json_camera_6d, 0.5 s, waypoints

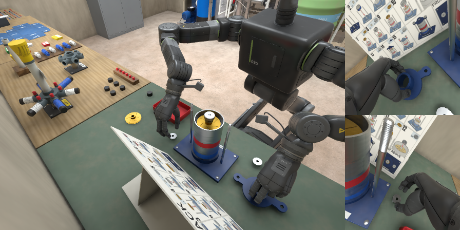R -2 58 713, 18 79 59, -69 53 -50, 36, tips 15 21 124, 24 72 125, 6 72 126, -10 40 66, -21 39 59. L 259 216 547, 5 72 69, 69 -52 50, 42, tips 15 -17 125, 24 -74 125, 5 -73 125, -10 -42 56, -22 -42 51. Camera 583, -5 -72 -69
{"right": {"position": [-0.002, 0.058, 0.713], "rotation": [0.702, 0.318, -0.637, -0.689, 0.526, -0.498], "gripper": 0.036, "thumb": [0.015, 0.021, 0.124], "index": [0.024, 0.072, 0.125], "middle": [0.006, 0.072, 0.126], "ring": [-0.010, 0.040, 0.066], "little": [-0.021, 0.039, 0.059]}, "left": {"position": [0.259, 0.216, 0.547], "rotation": [-0.722, -0.452, 0.523, 0.690, -0.523, 0.501], "gripper": 0.042, "thumb": [0.015, -0.017, 0.125], "index": [0.024, -0.074, 0.125], "middle": [0.005, -0.073, 0.125], "ring": [-0.010, -0.042, 0.056], "little": [-0.022, -0.042, 0.051]}}

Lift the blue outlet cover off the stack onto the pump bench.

{"right": {"position": [-0.002, 0.057, 0.713], "rotation": [0.702, 0.318, -0.637, -0.690, 0.526, -0.498], "gripper": 0.036, "thumb": [0.015, 0.021, 0.124], "index": [0.024, 0.072, 0.125], "middle": [0.006, 0.072, 0.126], "ring": [-0.010, 0.040, 0.065], "little": [-0.021, 0.039, 0.059]}, "left": {"position": [0.259, 0.219, 0.550], "rotation": [-0.722, -0.452, 0.523, 0.690, -0.522, 0.502], "gripper": 0.027, "thumb": [0.017, -0.046, 0.117], "index": [0.022, -0.058, 0.121], "middle": [0.005, -0.059, 0.120], "ring": [-0.010, -0.042, 0.056], "little": [-0.021, -0.042, 0.051]}}
